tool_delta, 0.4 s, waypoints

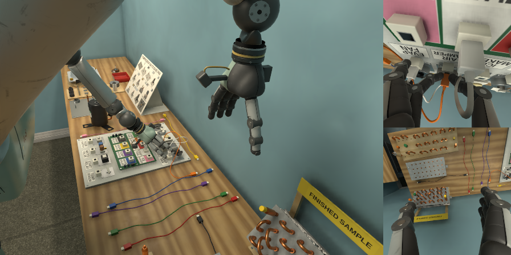R 109 286 467, 0 100 0, -38 0 93, 126, tips 0 -75 145, 23 74 147, 0 74 147, -23 74 147. L -111 761 1043, 64 74 20, -40 11 91, 8, tips 0 12 141, 23 -77 145, 0 -14 145, -23 -79 144. Base. Camera 807, 3 53 85, 100 -5 0

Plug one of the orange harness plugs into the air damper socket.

R500500500 L498501500499500501492t500464475i500500500m500555448r500502501 B500500500
